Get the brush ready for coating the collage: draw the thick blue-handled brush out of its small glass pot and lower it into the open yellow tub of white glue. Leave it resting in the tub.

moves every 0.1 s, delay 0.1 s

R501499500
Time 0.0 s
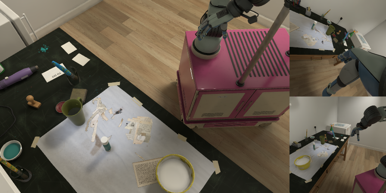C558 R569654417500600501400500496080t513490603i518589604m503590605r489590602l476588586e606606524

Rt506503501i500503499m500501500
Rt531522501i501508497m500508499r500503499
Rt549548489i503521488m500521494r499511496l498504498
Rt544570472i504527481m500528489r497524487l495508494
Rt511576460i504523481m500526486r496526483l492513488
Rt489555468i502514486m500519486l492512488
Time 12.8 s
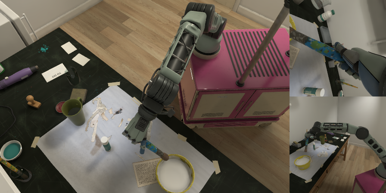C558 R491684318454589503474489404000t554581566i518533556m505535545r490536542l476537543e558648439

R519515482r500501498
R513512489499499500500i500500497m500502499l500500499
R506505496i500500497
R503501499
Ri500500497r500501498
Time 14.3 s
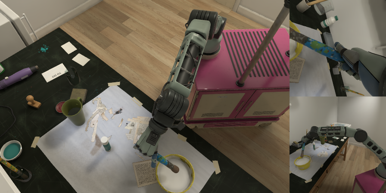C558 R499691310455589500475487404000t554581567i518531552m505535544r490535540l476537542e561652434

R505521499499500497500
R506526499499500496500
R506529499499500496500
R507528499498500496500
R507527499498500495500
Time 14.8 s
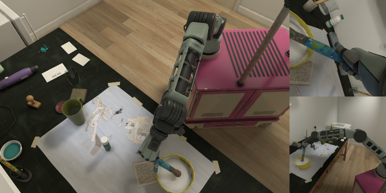C558 R501705309460592499474488404000t554581567i518531552m505535544r490535539l476537542e560653433

R507525499499500495500
R506522499499500497500
R506518499499500498500
R506514499
R506512499
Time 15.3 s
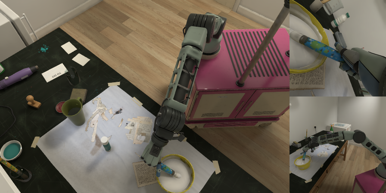C558 R505718308466594497473488405000t554581567i518531552m505535544r490535539l476537542e559655432

R506509499
R504506500
R503502500
hold
hold
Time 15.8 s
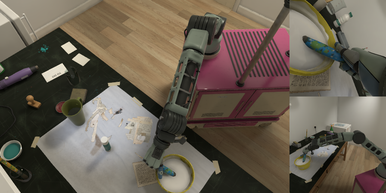C558 R507723307466594497473488405000t554581567i518531552m505535544r490535539l476537542e561656430

R500498501
hold
hold
Ri500501501m500500502r500499502l500499502
Ri500507518m500501521r501498519l500500515
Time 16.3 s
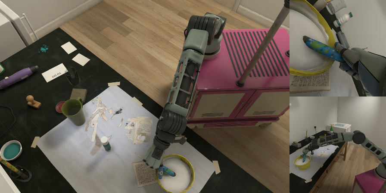C558 R506723307466594497473488405000t554581567i518531552m505535544r490535539l476537542e561656430

Ri500525533m499516541r500511539l499513531
Ri501534532m499536545r499529545l498519530
Ri501529519m499536530
Ri501515506m500524511r499520511
Ri501507501m500510502r500510503l499506502
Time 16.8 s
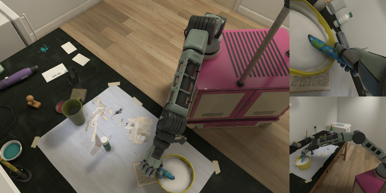C558 R506723307466594497473488405000t554580567i519563588m504565593r489558587l474553575e561656430

Rr500506501
R501493500
R501485497i500501500
R501475494
R500466492
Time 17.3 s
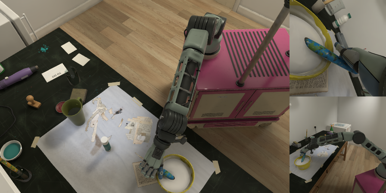C558 R507719306466594497473488405000t554580567i520568588m504571593r489566589l473557576e561657430

R498458493
R496453496
R494452500
R493455502
R493461503
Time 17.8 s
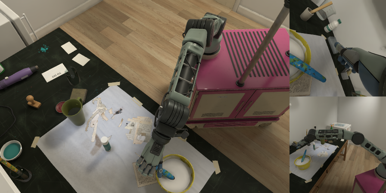C558 R504696303466594497473488404000t554580567i520568588m504571593r489566589l473557576e559659429

R495470504
R498482503
hold
hold
R501498501
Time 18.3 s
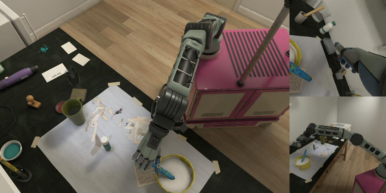C558 R502685304466594497473488404000t554580567i520568588m504571593r489566589l473557576e558662427

hold
hold
hold
hold
hold
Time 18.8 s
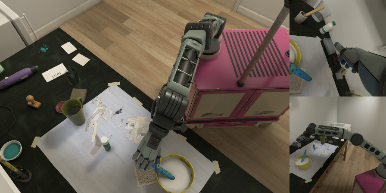C558 R502685304466594497473488404000t554580567i520568588m504571593r489566589l473557576e558662427

hold
hold
hold
hold
hold
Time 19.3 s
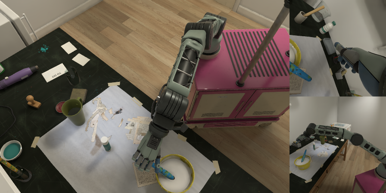C558 R502685304466594497473488404000t554580567i520568588m504571593r489566589l473557576e558662427

done
